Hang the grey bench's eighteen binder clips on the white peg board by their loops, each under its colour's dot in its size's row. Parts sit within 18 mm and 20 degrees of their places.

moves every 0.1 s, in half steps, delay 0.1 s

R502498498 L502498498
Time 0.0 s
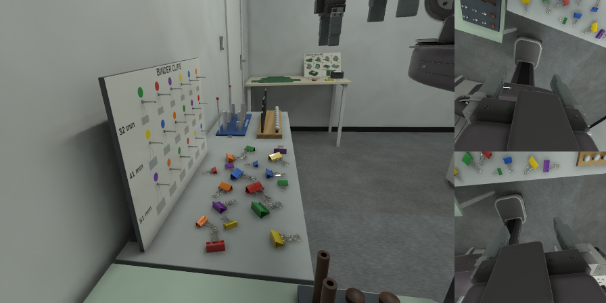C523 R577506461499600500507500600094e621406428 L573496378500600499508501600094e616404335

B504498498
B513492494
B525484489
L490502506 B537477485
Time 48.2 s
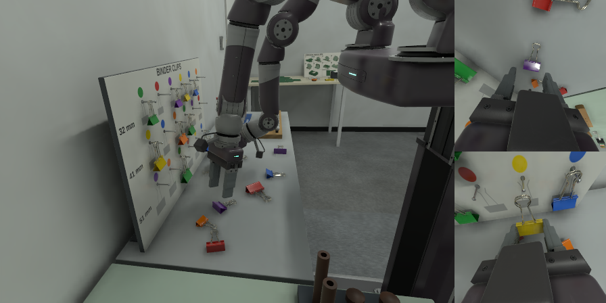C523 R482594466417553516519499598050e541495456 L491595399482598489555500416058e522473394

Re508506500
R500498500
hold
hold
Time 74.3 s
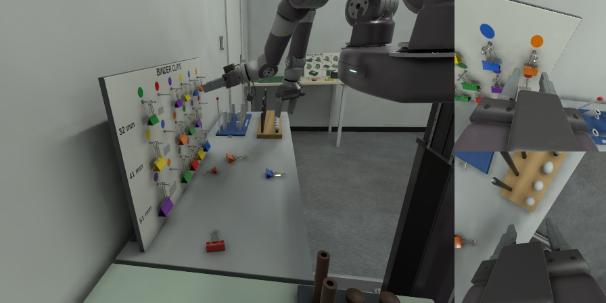C523 R560578528488597522588500548063e580457492 L482538487407530522523501597044e555468430

L533526433468542495500
L516544408456550487500
L504558390454550477500
L501564380457546469500
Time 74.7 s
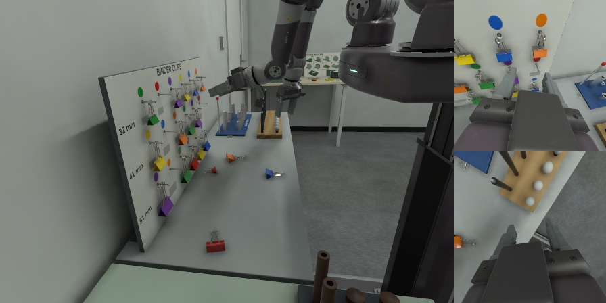C523 R561578528488597522587500548063e580457492 L488545472419543540552521582057e547456421

L503566376461540463500
L505564374463532459500
L503562374465526459500
L501562372465522459500
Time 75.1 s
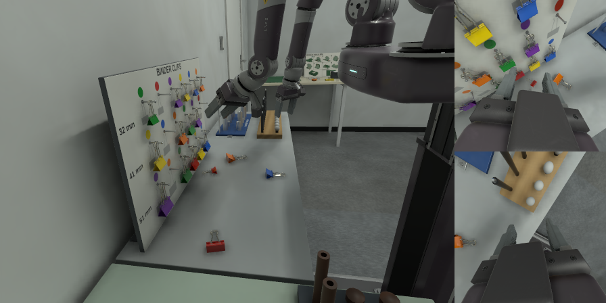C523 R560578528488597522588500548063e580457492 L488558447447573543578523558057e532450405

L501560368465518463500
L499558368463516467500
L499558368461516473500
L497556368460518479500
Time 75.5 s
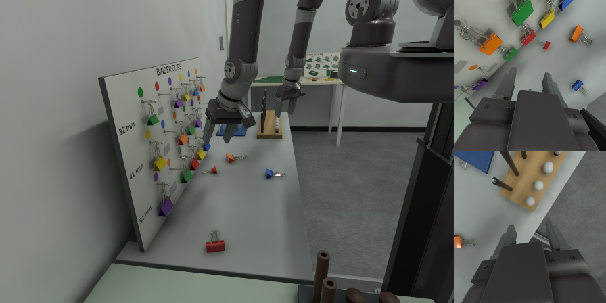C523 R560578528488597522588500548063e580457492 L489571420473592528590514542057e521452392

L495554366460520481500
L493554366460520485500
L493554366460518487500
L493550370462518487500
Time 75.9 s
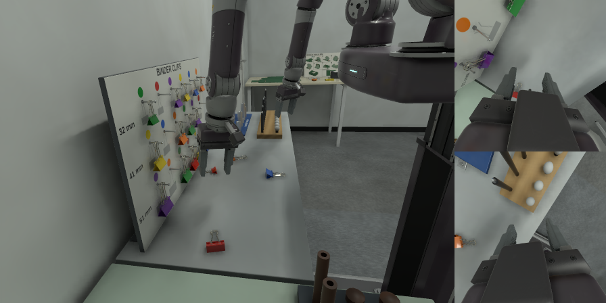C523 R560578528488597522588500548063e580457492 L488585389489599500597511522057e512460383

L493548374466518483500
L494544386472514483500
L498532414480510486500
L497520444488506490500
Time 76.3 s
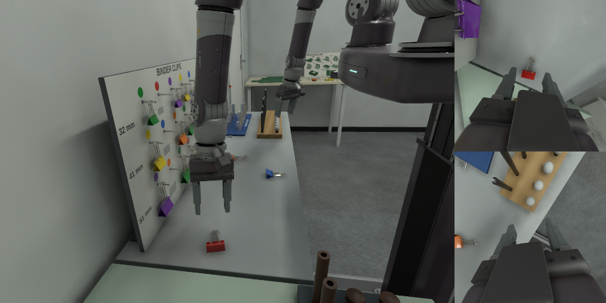C523 R560578528488597523588500548063e580457492 L487593368499599483599503511057e506470373

L499508472
R502498498500500502500 L500502490
L500498498498500500500
hold
